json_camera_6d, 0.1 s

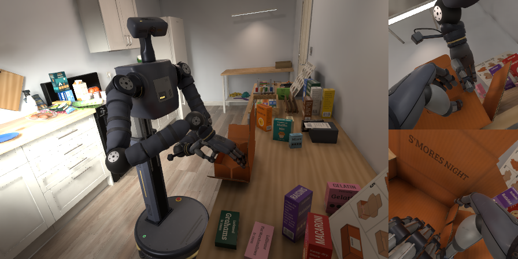R 137 131 863, 17 88 45, 94 0 -35, 96, tips 15 -18 120, 21 109 123, 4 110 123, -13 113 118, -28 110 98. L 88 111 914, 75 47 -47, -21 84 51, 31, tips 14 -23 125, 21 -70 125, 4 -70 125, -13 -71 122, -28 -73 109. Base. Camera 1401, -10 -92 -38
{"right": {"position": [0.137, 0.131, 0.863], "rotation": [0.308, -0.481, 0.821, 0.936, -0.001, -0.352], "gripper": 0.096, "thumb": [0.015, -0.018, 0.120], "index": [0.021, 0.109, 0.123], "middle": [0.004, 0.110, 0.123], "ring": [-0.013, 0.113, 0.118], "little": [-0.028, 0.110, 0.098]}, "left": {"position": [0.088, 0.111, 0.914], "rotation": [-0.628, 0.286, -0.724, -0.206, 0.836, 0.509], "gripper": 0.031, "thumb": [0.014, -0.023, 0.125], "index": [0.021, -0.070, 0.125], "middle": [0.004, -0.070, 0.125], "ring": [-0.013, -0.071, 0.122], "little": [-0.028, -0.073, 0.109]}, "base": [0.000, 0.000, 0.000]}

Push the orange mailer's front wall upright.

{"right": {"position": [0.137, 0.143, 0.868], "rotation": [0.303, -0.481, 0.823, 0.928, -0.049, -0.370], "gripper": 0.096, "thumb": [0.015, -0.017, 0.120], "index": [0.021, 0.113, 0.121], "middle": [0.003, 0.110, 0.123], "ring": [-0.013, 0.112, 0.119], "little": [-0.028, 0.111, 0.098]}, "left": {"position": [0.084, 0.114, 0.916], "rotation": [-0.649, 0.283, -0.706, -0.189, 0.839, 0.510], "gripper": 0.029, "thumb": [0.014, -0.025, 0.124], "index": [0.021, -0.070, 0.125], "middle": [0.004, -0.070, 0.125], "ring": [-0.013, -0.070, 0.122], "little": [-0.028, -0.073, 0.109]}, "base": [0.000, 0.000, 0.000]}
